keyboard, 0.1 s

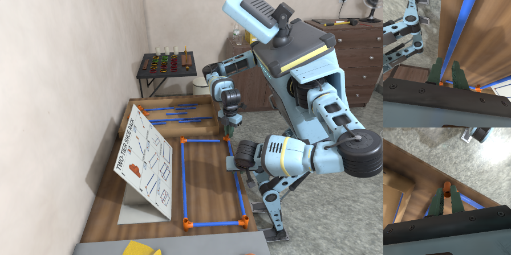R 162 717 1012, 1 100 2, 72 1 -70, 15. L 163 706 735, -1 86 51, -100 -1 0, 22. Base. Camera 770, -2 55 83, 100 3 0

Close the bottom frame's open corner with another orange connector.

R> x15
